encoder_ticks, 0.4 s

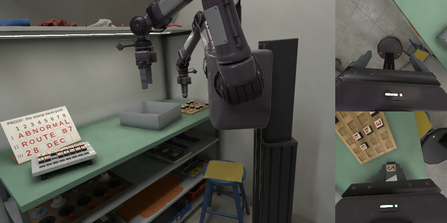R joints -8 147 -62 99 -12 47 -107, 241 -656 152, 0 0 -100, -52 85 0, 26. L joints 166 9 -124 105 -49 68 -172, 375 7 344, 0 0 -100, 0 -100 0, 110. Torso joints 668. Base. Camera 222 863 469, 9 -96 -27, -99 -7 -8
1962,3721,1345,3177,1914,2583,835,26,3936,2153,634,3239,1492,2816,90,110,668,0,0,2048

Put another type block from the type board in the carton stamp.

2028,3695,1462,3215,1735,2546,934,20,3936,2153,635,3240,1492,2815,91,110,668,0,0,2048
